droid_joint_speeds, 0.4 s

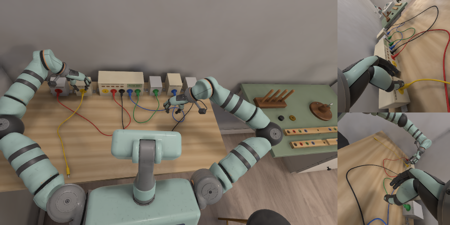R joints 146 91 -99 115 -64 71 133, 487 -163 962, 0 0 -100, 24 97 0, 26, tips 13 20 104, 18 59 105, 4 59 105. L joints 117 70 -82 65 -73 90 97, 672 243 903, 0 0 -100, -25 97 0, 24, tips 16 -22 105, 20 -56 105, 4 -60 105. Torso joints 67. Base. Camera 34 60 1653, 53 -24 -81, -15 -97 19

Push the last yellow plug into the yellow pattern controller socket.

[0.00, 0.00, 0.00, 0.00, 0.00, 0.00, 0.00, 0.67, 0.000, 0.000, 0.000, 0.000, 0.000, 0.000, 0.000, 0.000, 0.000, 0.09, -0.04, 0.00, -0.07, -0.03, 0.09, 0.00, 0.68, 0.000, 0.000, 0.000, -0.005, -0.001, 0.000, -0.001, 0.002, 0.000, 0.000, 0.000, 0.000, 0.000]
